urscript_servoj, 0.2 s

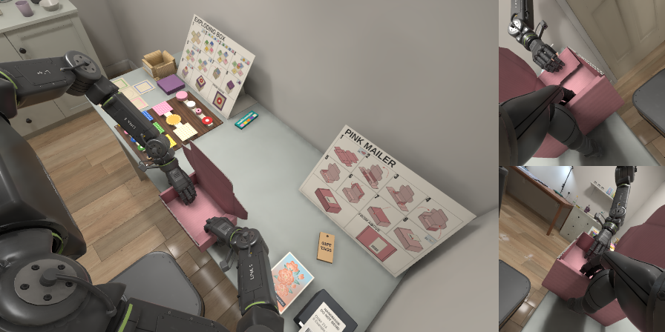R joints 43 51 -88 92 -61 39 98, 352 -126 48, -14 21 -97, 1 98 21, 42, tips 12 13 105, 18 67 105, 4 68 106, -10 68 102, -23 68 92. L joints 62 39 -118 93 -78 16 123, 363 88 13, -1 -3 -100, -1 100 -3, 74, tips 13 4 104, 18 -83 105, 3 -84 105, -10 -83 102, -23 -82 89. Torso joints 862. Base. Camera 218 -381 858, 41 39 -82, 74 -67 5
servoj([0.7449, 0.8822, -1.5321, 1.6047, -1.0597, 0.6735, 1.7090]) # right
rq_move(121) # right
set_thumb([0.012, 0.013, 0.105]) # right
set_index([0.018, 0.067, 0.105]) # right
set_middle([0.004, 0.068, 0.106]) # right
set_ring([-0.010, 0.068, 0.102]) # right
set_little([-0.023, 0.068, 0.092]) # right
servoj([1.0841, 0.6755, -2.0658, 1.6225, -1.3584, 0.2773, 2.1552]) # left
rq_move(20) # left
set_thumb([0.013, 0.004, 0.104]) # left
set_index([0.018, -0.083, 0.105]) # left
set_middle([0.003, -0.084, 0.105]) # left
set_ring([-0.010, -0.083, 0.102]) # left
set_little([-0.023, -0.082, 0.089]) # left
set_torso([0.862])
set_base([0.000, 0.000, 0.0000])

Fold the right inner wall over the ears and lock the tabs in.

servoj([0.8268, 0.8644, -1.6325, 1.6297, -1.2117, 0.6349, 1.8946]) # right
rq_move(124) # right
set_thumb([0.012, 0.012, 0.105]) # right
set_index([0.018, 0.065, 0.105]) # right
set_middle([0.003, 0.066, 0.105]) # right
set_ring([-0.010, 0.067, 0.102]) # right
servoj([1.0941, 0.6484, -2.0962, 1.5980, -1.3805, 0.2831, 2.1962]) # left
rq_move(25) # left
set_thumb([0.013, 0.004, 0.105]) # left
set_middle([0.005, -0.080, 0.108]) # left
set_little([-0.024, -0.083, 0.089]) # left
set_torso([0.861])
set_base([0.000, 0.000, -0.0001])
